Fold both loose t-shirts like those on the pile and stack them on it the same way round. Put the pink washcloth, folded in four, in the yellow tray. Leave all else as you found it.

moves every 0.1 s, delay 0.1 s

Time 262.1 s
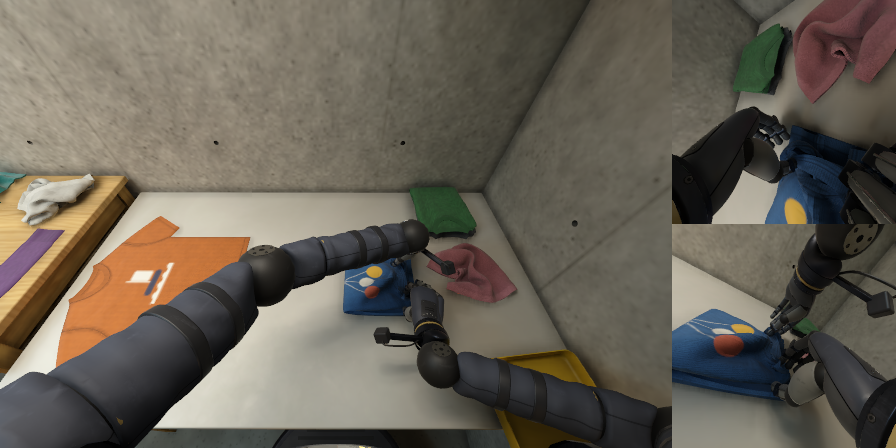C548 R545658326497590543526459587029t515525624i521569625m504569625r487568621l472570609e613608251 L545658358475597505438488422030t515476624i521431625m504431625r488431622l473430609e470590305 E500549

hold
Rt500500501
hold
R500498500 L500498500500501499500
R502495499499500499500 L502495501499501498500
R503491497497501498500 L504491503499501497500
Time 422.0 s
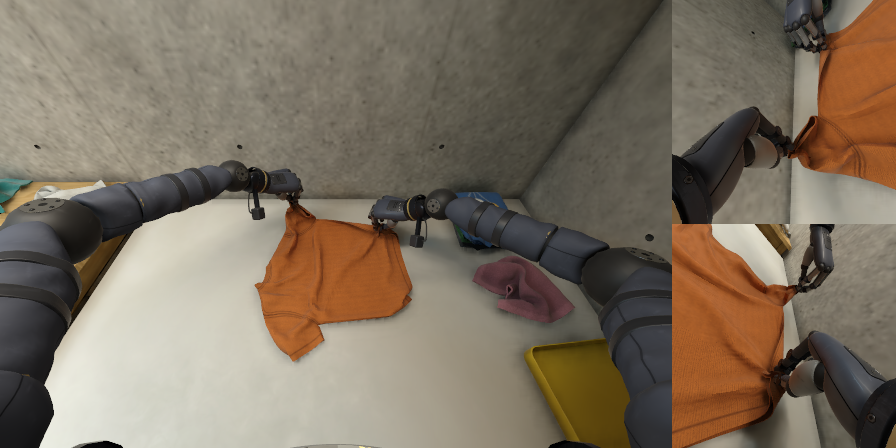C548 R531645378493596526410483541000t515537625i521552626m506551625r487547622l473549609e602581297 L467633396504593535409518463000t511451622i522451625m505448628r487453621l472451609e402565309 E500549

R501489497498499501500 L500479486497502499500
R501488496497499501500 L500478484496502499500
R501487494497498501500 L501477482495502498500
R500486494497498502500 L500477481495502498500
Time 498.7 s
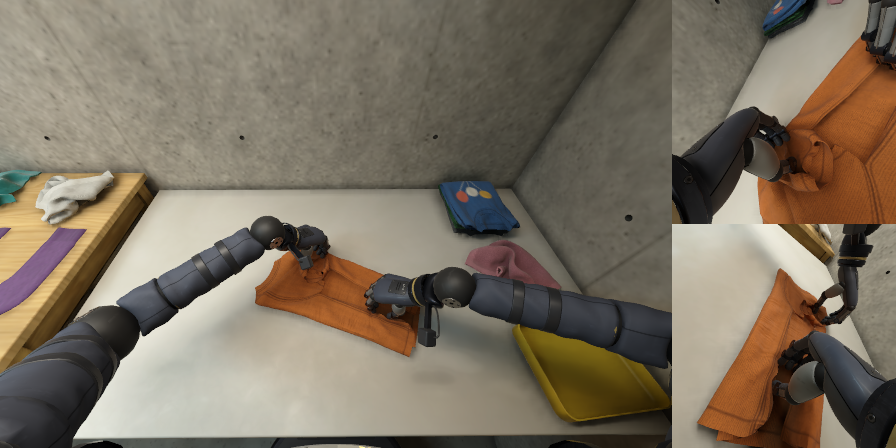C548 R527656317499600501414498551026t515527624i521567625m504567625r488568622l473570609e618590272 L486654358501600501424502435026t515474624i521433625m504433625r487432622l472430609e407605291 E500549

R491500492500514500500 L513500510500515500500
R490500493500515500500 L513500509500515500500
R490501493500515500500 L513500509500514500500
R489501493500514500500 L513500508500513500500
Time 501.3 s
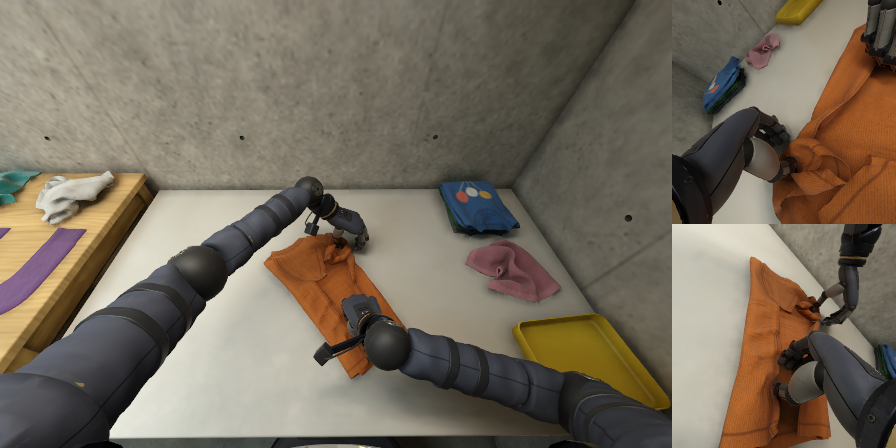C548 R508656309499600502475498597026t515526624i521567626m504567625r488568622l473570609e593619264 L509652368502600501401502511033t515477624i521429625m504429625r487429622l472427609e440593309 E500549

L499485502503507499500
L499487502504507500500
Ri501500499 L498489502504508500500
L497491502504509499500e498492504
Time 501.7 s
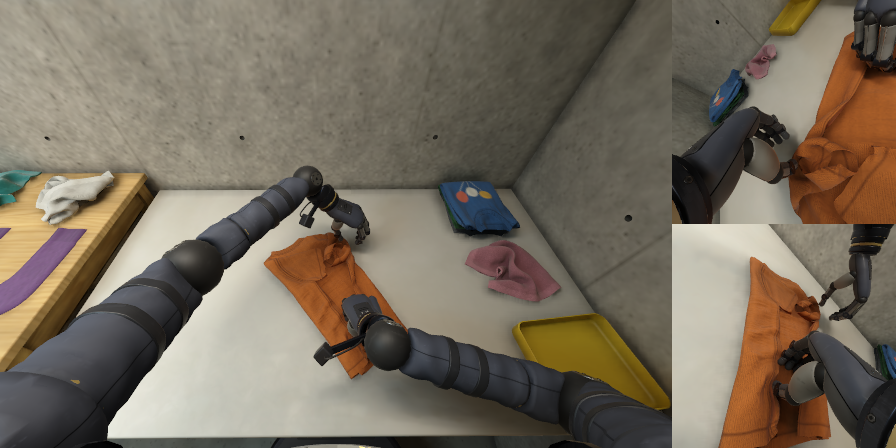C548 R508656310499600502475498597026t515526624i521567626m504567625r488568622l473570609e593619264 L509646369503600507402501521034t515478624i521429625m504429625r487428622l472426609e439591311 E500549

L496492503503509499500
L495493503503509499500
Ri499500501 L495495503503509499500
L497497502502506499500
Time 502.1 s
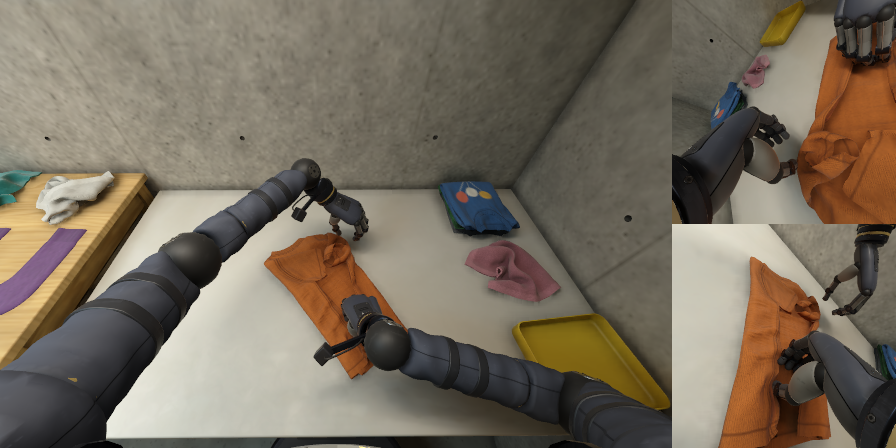C548 R508656310499600502475498597026t515526624i522567625m504567625r488568622l473570609e593619264 L507643370506599511406502534034t515478624i521429625m504429625r487428622l472426609e439588312 E500549

L499499500
hold
hold
L491501493500496500500t500504500i500496500m500496500r500496500l500496500
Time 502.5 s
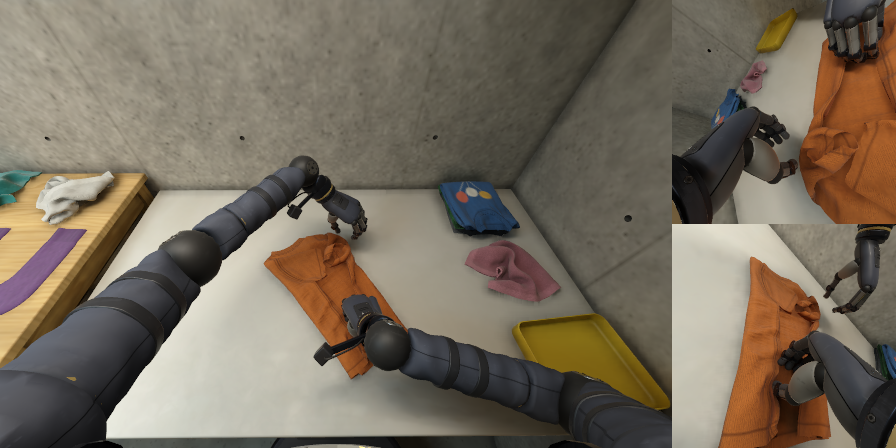C548 R508656310499600502475498597026t515526624i521567626m504567625r488568622l473570609e593619264 L506642370507599512407502538034t515478624i521429625m504429625r487428622l472426609e439588312 E500549

Ri501501500 L482502486499492501500
L478503484498491501500
L481503485498491500500
L487505489498493500500
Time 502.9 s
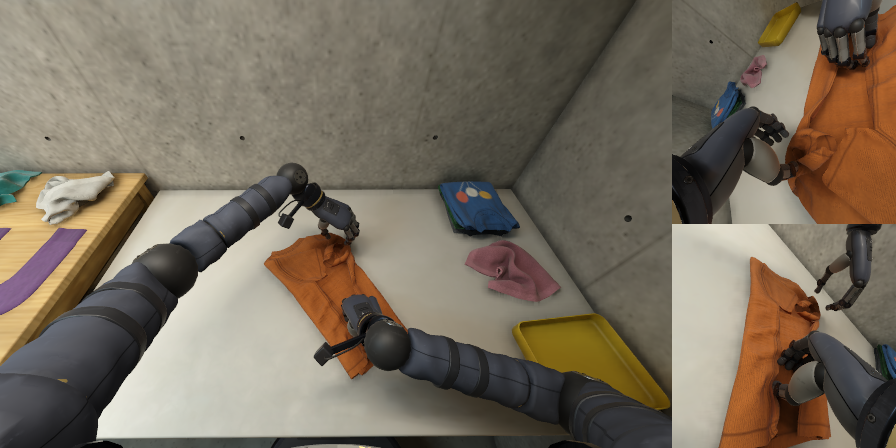C548 R508656310499600502475498597026t515526624i521567626m504567625r488568622l473570609e593619264 L499643364505599511403502526041t515481624i521425625m504425625r487424622l472423609e426594307 E500549

L491506492499495500500
L495507495499496500500
Ri499500499 L497508497499497500500
L498511498499498500500
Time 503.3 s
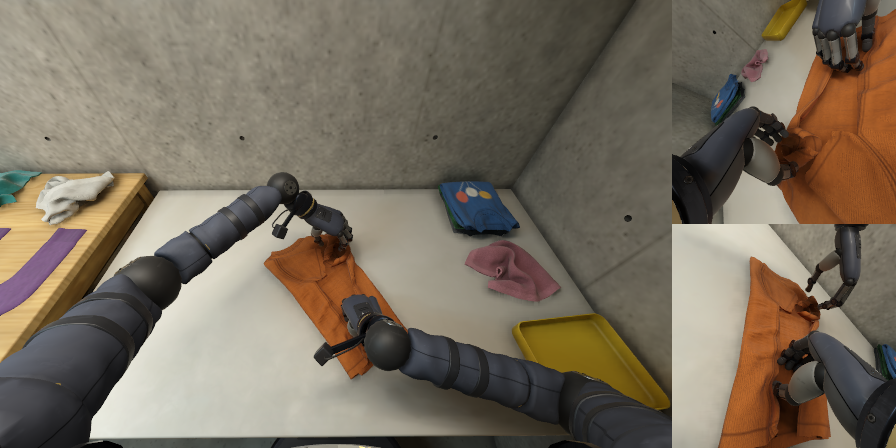C548 R508656310499600502475498597026t515526624i521567625m504567625r488568622l473570609e593619264 L496646362504599510402502519042t515481624i521425625m504425625r487424622l472423609e421596305 E500549

L498514499499499500500
Ri500500501 L499516499499499500500
L499516499
L499510499
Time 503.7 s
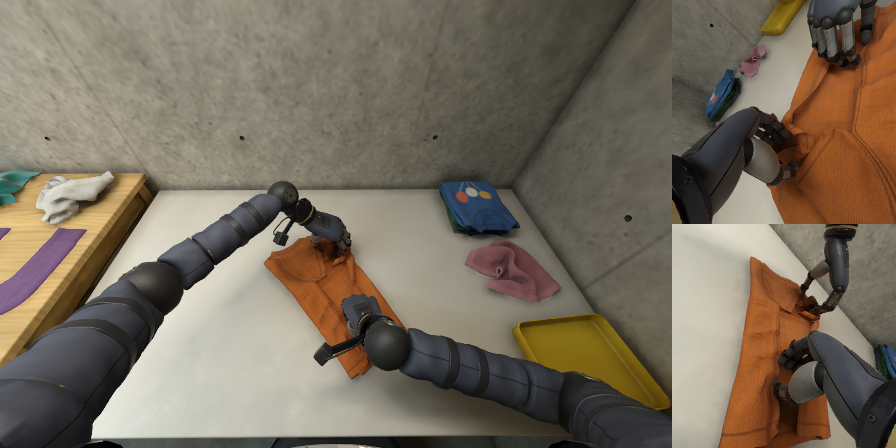C548 R508656310499600502475498597026t515526624i521567625m504567625r488568622l473570609e593619264 L495653361504600508402502518042t515481624i521425625m504425625r487424622l472423609e422598303 E500549

L500503500
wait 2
Ri500501500 Lt500495500i500503500m500504500r500504500l500504500
Lt500494500i500504500m500505500r500505500
Li500504500m500505500r500505500l500504500
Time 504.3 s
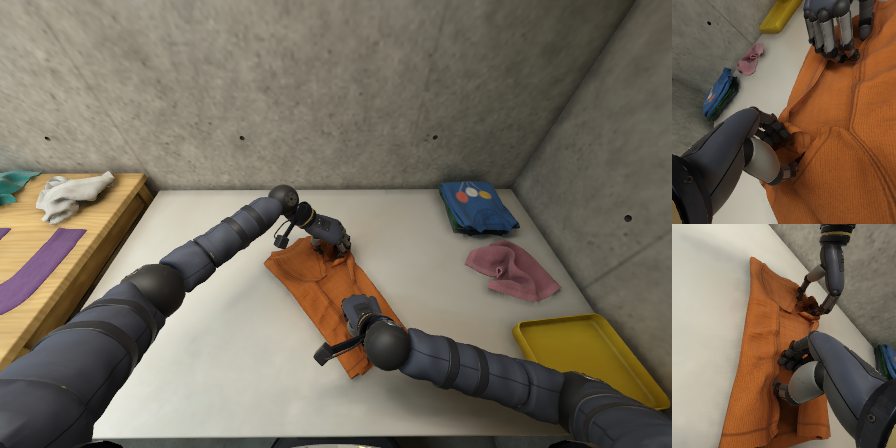C548 R508656310499600502475498597026t515526624i521567626m504567625r488568622l473570609e593619264 L495654361504600508402502518038t515479624i521426625m504427625r487426622l472425609e423599303 E500549

Lt500496500i500504500m500505500r500505500l500505500
Lt500497500i500504500m500505500r500505500l500505500
Lt500497500i500504500m500505500r500505500l500505500
Ri501501499 Lt500497500i500504500m500505500r500505500l500505500
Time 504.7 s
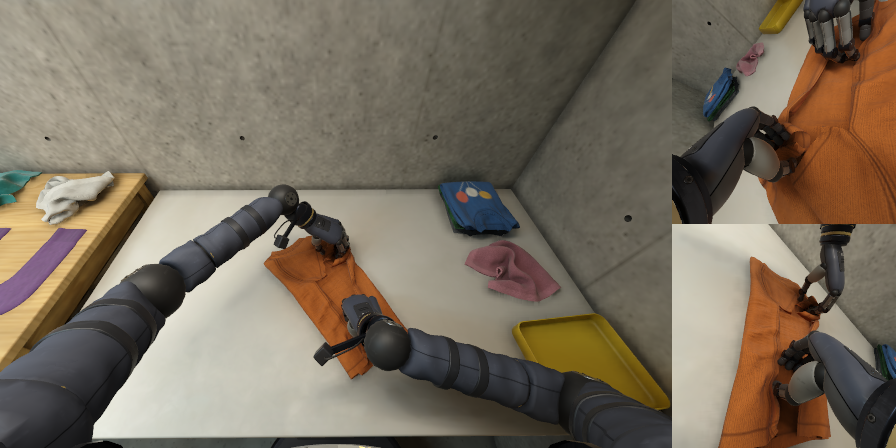C548 R508656310499600502475498597026t515526624i521567626m504567625r488568622l473570609e593619264 L495654361504600508402502518027t515474624i521432625m504433625r487433622l472430609e423599303 E500549

Lt500496500i500504500m500505500r500505500l500506500
Lt500496500i500504500m500505500r500505500l500506500
Ri500500501 Lt500496500i500504500m500505500r500505500l501506500
Lt500496500i500504500m500505500r500505500l501506500
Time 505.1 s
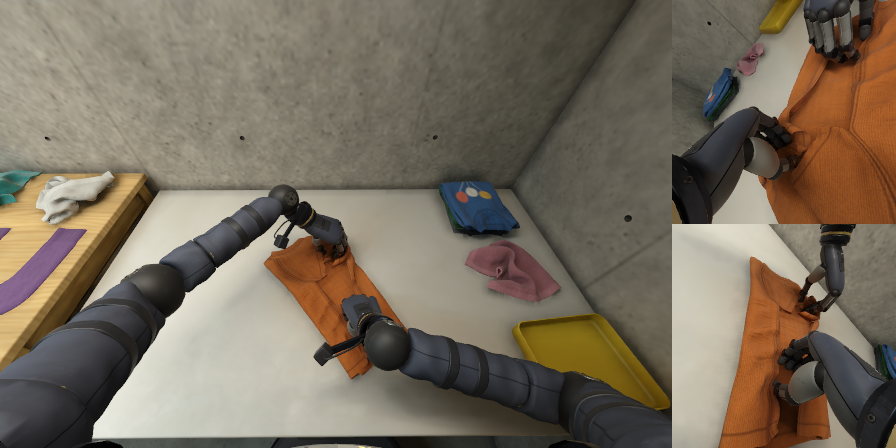C548 R508656310499600502475498597026t515526624i522568625m504567625r488568622l473570609e593619264 L495654361504600508402502518017t515470624i521436625m504440625r487439622l472437609e423599303 E500549

Lt500496500i500504500m500505500r500505500l500506500
Ri499500500 Lt500496500i500504500m500505500r500506500l500506500
Lt500496500i500504500m500505500r500506500l500506500
Lt500496500i500504500m500505500r500506500l500506500
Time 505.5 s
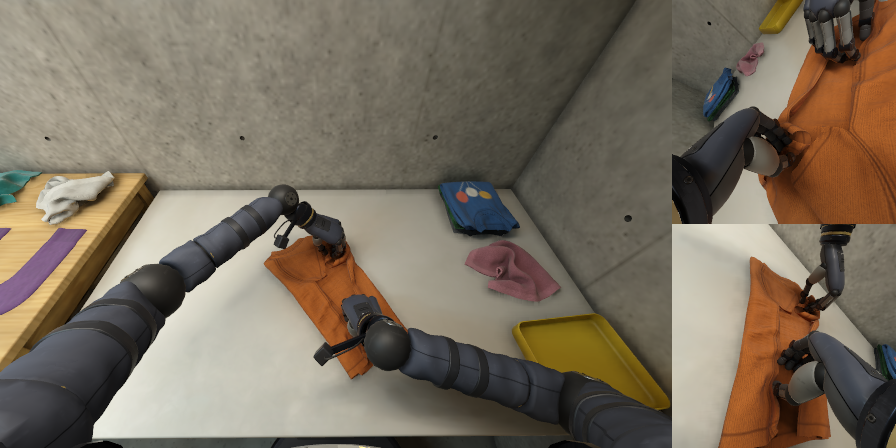C548 R508656310499600502475498597026t515526624i521567625m504567625r488568622l473570609e593619264 L495654361504600508402502518007t515465624i521441625m504446626r487446622l472445610e423599303 E500549

Lt500495500i500504500m500506500r500506500l500505500
Lt500495500i500505500m500506500
Lt500495500i500505500
Lt500493500i500506500
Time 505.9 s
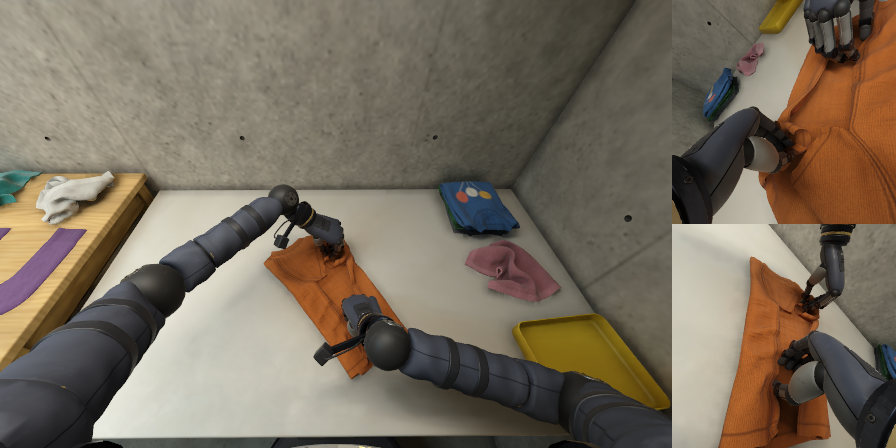C548 R508656310499600502475498597026t515526624i521567625m504567625r488568622l473570609e593619264 L495654361504600508402502518000t515463625i521445626m504451627r487452622l472451610e423599303 E500549

Lt500494500i500507499
Lt500494498i500505499
Lt501480492i499510496m501507496
Ri501500500 Lt503466484i498517492m501510494
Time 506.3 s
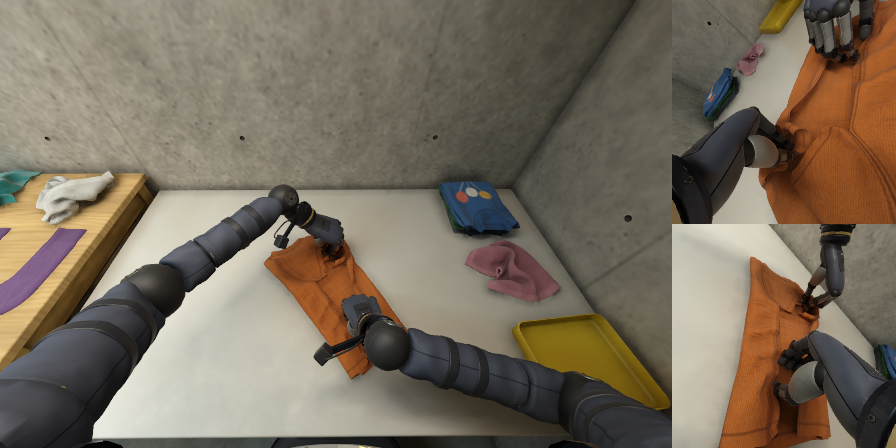C548 R508656310499600502475498597026t515526624i521567625m504567625r488568622l473570609e593619264 L495654361504600508402502518000t515463626i521448626m504451627r487452622l472451610e423599303 E500549

Lt505457477i497522489m502512492
Lm502512493r500501500
Li497523489
hold
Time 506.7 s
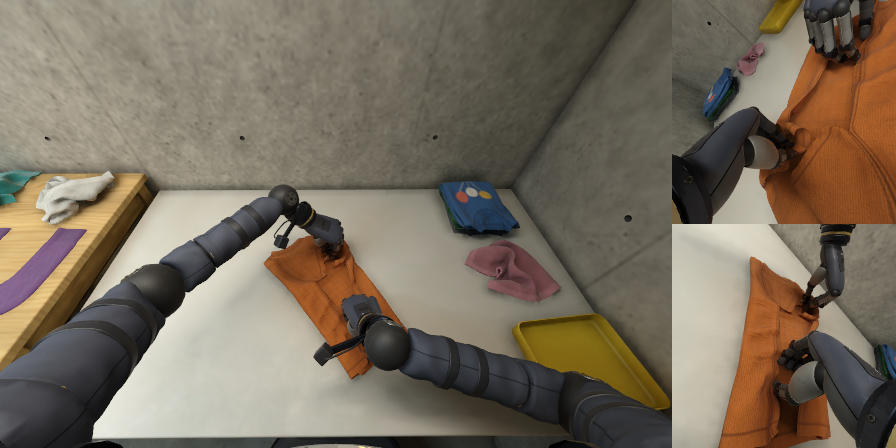C548 R508656310499600502475498597026t515526624i522567625m504567625r488568622l473570609e593619264 L495654361504600508402502518000t515460625i523447626m503453626r487453622l472451610e423599303 E500549

Ri499501500
hold
hold
L497495498501499500500
L495490496
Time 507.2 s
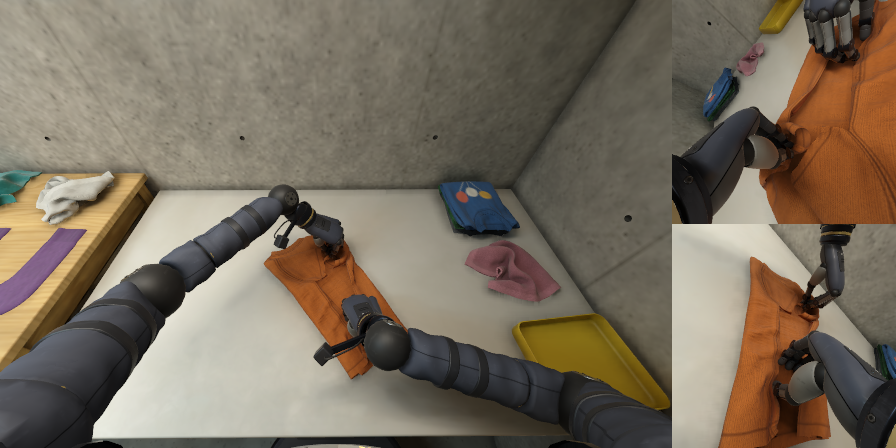C548 R508656309499600502475498597026t515526624i521567625m504567625r488568622l473570609e593619264 L494653361504600509402502517000t515460625i522447626m504452626r487453622l472451610e421599303 E500549

L493490495502498500500
L493491494502498500500e483498496
L492494494502498500500e483498495
Ri501500500 L491496494502499499500
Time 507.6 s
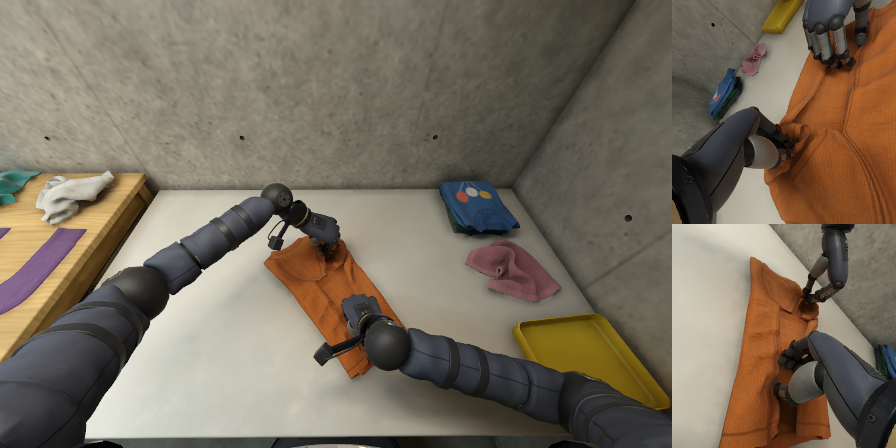C548 R508656310499600502475498597026t515526624i521568625m504567625r488568622l473570609e593619264 L491649359503599512401501515000t515460625i522447626m504453626r487453622l472451610e415598301 E500549

L491498493503499499500
L490499492503498499500
L489500492503498499500
L488501492503498499500
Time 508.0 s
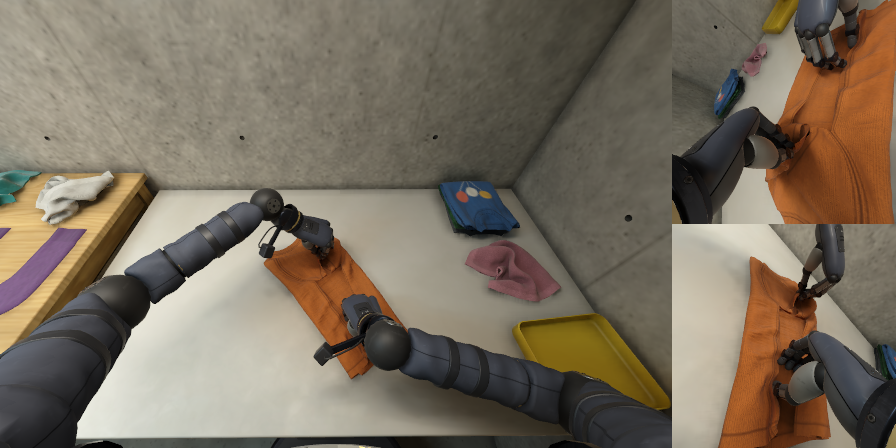C548 R508656310499600502475498597026t515526624i521567625m504567625r488568622l473570609e593619264 L487648356505598517401502512000t515460625i522447626m504453626r487453622l472451610e408599297 E500549

L487501491503498499500
L486501490503498498500
Ri499500500 L485502489503499498500
L486502490503499498500
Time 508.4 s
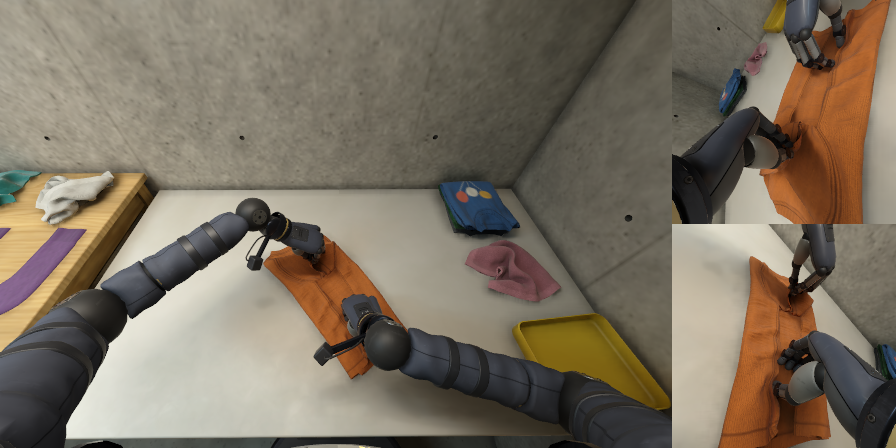C548 R508656310499600502475498597026t515526624i521567625m504567625r488568622l473570609e593619264 L481649352506597521401504510000t515460625i522447626m504452626r487453622l472451610e400600290 E500549

L491501494502499499500
hold
L500500500
L500500500500500500500
